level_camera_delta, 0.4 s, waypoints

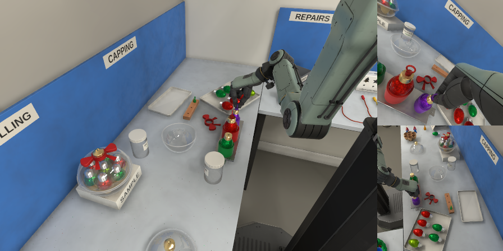R 217 587 849, -5 100 3, -91 -6 41, 0, tips 19 46 150, 22 62 150, 8 52 87, -13 48 77. Base. Camera 713, -1 64 77, 100 1 0

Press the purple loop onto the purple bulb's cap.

R500500501500500500504t500493499i499510500m500500502r500500502 B500500500
